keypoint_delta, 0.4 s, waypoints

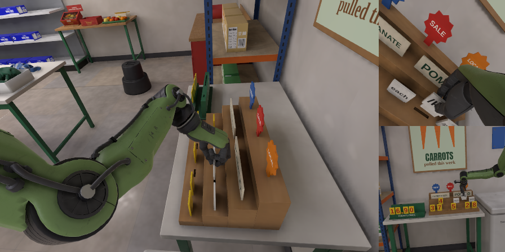R 30 438 371, 0 99 -15, 99 -2 -11, 1, tips 15 38 124, 24 54 125, 6 54 125, -10 40 64. Base. Camera 1387, -6 63 77, 100 10 0

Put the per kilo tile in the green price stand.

R523454487495494471485493465t501511496i499494498m500493497r500500496 B500500500
